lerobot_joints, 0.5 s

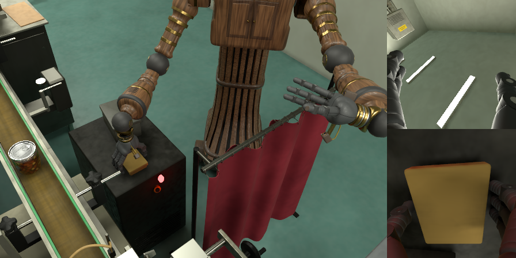R joints 25 23 63 23 -91 35, 566 -436 20, -3 4 -100, 70 -71 -5, 108, tips 0 -62 145, 23 59 147, 0 64 146, -23 65 146. L joints 73 9 28 -71 94 -11, 760 113 596, 1 -97 26, 92 12 38, 126, tips 0 76 145, 23 -74 147, 0 -74 146, -23 -102 129. Torso joints 659. Camera 1470 -81 1171, -70 -7 -71, -12 99 2
{"right_j1.pos": 25.0, "right_j2.pos": 22.6, "right_j3.pos": 62.7, "right_j4.pos": 22.5, "right_j5.pos": -91.4, "right_j6.pos": 35.1, "right_grip.pos": 86, "right_thumb_x.pos": 0.0, "right_thumb_y.pos": -61.7, "right_thumb_z.pos": 144.6, "right_index_x.pos": 23.0, "right_index_y.pos": 59.3, "right_index_z.pos": 146.5, "right_middle_x.pos": 0.0, "right_middle_y.pos": 63.9, "right_middle_z.pos": 145.9, "right_ring_x.pos": -23.0, "right_ring_y.pos": 64.9, "right_ring_z.pos": 145.8, "left_j1.pos": 73.4, "left_j2.pos": 8.6, "left_j3.pos": 27.6, "left_j4.pos": -71.4, "left_j5.pos": 93.7, "left_j6.pos": -10.7, "left_grip.pos": 100, "left_thumb_x.pos": 0.0, "left_thumb_y.pos": 75.7, "left_thumb_z.pos": 144.7, "left_index_x.pos": 23.0, "left_index_y.pos": -74.1, "left_index_z.pos": 146.6, "left_middle_x.pos": 0.0, "left_middle_y.pos": -74.3, "left_middle_z.pos": 146.4, "left_ring_x.pos": -23.0, "left_ring_y.pos": -102.4, "left_ring_z.pos": 129.1, "t1.pos": 658.9}

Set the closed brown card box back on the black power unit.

{"right_j1.pos": 25.0, "right_j2.pos": 25.2, "right_j3.pos": 72.2, "right_j4.pos": 25.3, "right_j5.pos": -100.7, "right_j6.pos": 38.0, "right_grip.pos": 99, "right_thumb_x.pos": 0.0, "right_thumb_y.pos": -72.2, "right_thumb_z.pos": 144.6, "right_index_x.pos": 23.0, "right_index_y.pos": 70.3, "right_index_z.pos": 146.6, "right_middle_x.pos": 0.0, "right_middle_y.pos": 69.4, "right_middle_z.pos": 147.0, "right_ring_x.pos": -23.0, "right_ring_y.pos": 70.9, "right_ring_z.pos": 146.9, "left_j1.pos": 73.4, "left_j2.pos": 8.6, "left_j3.pos": 27.6, "left_j4.pos": -71.4, "left_j5.pos": 93.7, "left_j6.pos": -10.7, "left_grip.pos": 100, "left_thumb_x.pos": 0.0, "left_thumb_y.pos": 75.5, "left_thumb_z.pos": 144.8, "left_index_x.pos": 23.0, "left_index_y.pos": -73.4, "left_index_z.pos": 146.7, "left_middle_x.pos": 0.0, "left_middle_y.pos": -74.3, "left_middle_z.pos": 146.4, "left_ring_x.pos": -23.0, "left_ring_y.pos": -102.5, "left_ring_z.pos": 129.0, "t1.pos": 658.9}
